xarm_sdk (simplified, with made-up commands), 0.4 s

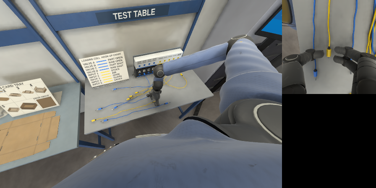R 501 -275 32, 0 0 -100, 100 1 0, 26, tips 0 -25 158, 15 24 160, -15 24 160. Base. Head -17 57. Camera 123 -28 841, 51 -15 -84, -29 -96 0
arm.set_servo_cartesian([500.6, -274.6, 31.6, -179.8, 0.1, 90.3])
arm.set_gripper_position(145)
arm.move_thumb(0.0, -24.9, 158.4)
arm.move_index(15.2, 23.6, 159.9)
arm.move_middle(-15.2, 23.7, 160.1)
base.move(0.0, 0.0, 0.0)
head.move(-17.1, 57.3)

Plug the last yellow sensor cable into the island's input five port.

arm.set_servo_cartesian([500.7, -274.0, 8.8, -180.0, -0.1, 90.3])
arm.move_thumb(0.0, -25.3, 158.4)
arm.move_index(15.2, 23.5, 159.8)
arm.move_middle(-15.2, 23.5, 159.9)
base.move(0.2, 0.0, 0.0)
head.move(-17.0, 57.3)
